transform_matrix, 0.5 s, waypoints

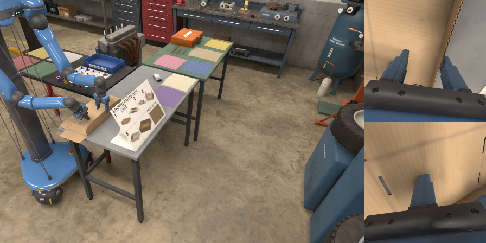R 471 80 16, -1 47 -88, -2 88 47, 0. L 549 158 73, -10 0 -100, 99 5 -10, 60. Base. Camera 1580 -881 1093, -29 72 -62, 91 42 6
right matrix: -1.000 -0.021 -0.009 0.471 -0.023 0.881 0.473 0.080 -0.002 0.473 -0.881 0.016; gripper: 0.000
left matrix: -0.048 0.994 -0.097 0.549 0.999 0.048 -0.003 0.158 0.002 -0.097 -0.995 0.073; gripper: 0.060
base: 0.000 0.000 0.000

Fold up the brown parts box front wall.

right matrix: -1.000 -0.020 -0.011 0.472 -0.023 0.883 0.469 0.081 0.000 0.469 -0.883 0.008
left matrix: -0.046 0.993 -0.106 0.519 0.999 0.046 -0.004 0.157 0.001 -0.106 -0.994 0.059
